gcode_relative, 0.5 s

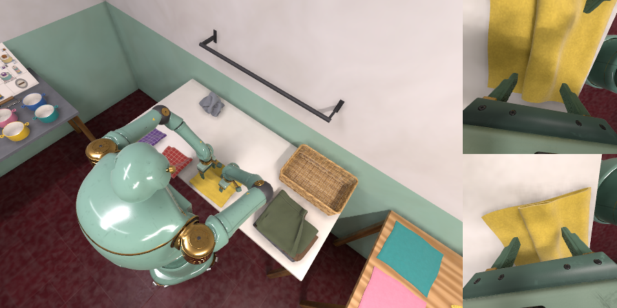R 417 -63 55, 0 11 -99, -100 0 0, 84. L 411 74 53, -2 -10 -99, -100 0 2, 85. Base. Camera -13 -366 1288, 43 29 -86, 64 -77 6

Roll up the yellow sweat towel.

T1 G91 G1 X1.1 Y-1.1 Z-27.6 A-0.1 B2.3 C0.1 S84.0
T2 G91 G1 X0.3 Y-0.2 Z-28.4 A0.1 B2.0 C0.0 S85.2
